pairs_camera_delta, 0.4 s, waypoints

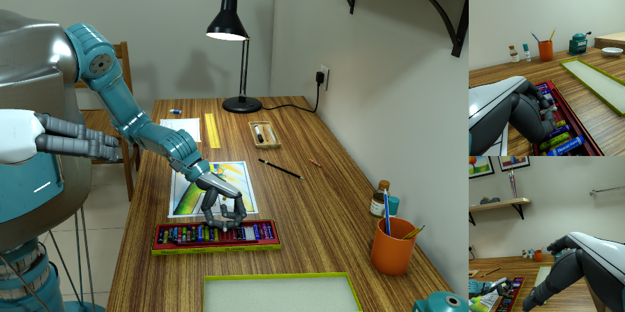R -198 -6 454, 23 18 96, 97 -6 -22, 96, tips 15 -12 123, 21 106 124, 4 106 125. L -19 168 899, 4 99 -11, -100 3 -7, 0, tips 18 -35 106, 19 -54 108, 6 -44 67. Camera 591, 1 -88 -47

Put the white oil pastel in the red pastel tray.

R: position x=+0 y=+0 z=+0 | L: position x=+0 y=+10 z=+5 rotation rx=-0.1 ry=+0.0 rz=-0.1 thumb thumb_x=+1 thumb_y=-3 thumb_z=-1 index index_x=+0 index_y=+3 index_z=-2 middle middle_x=+0 middle_y=+0 middle_z=-1
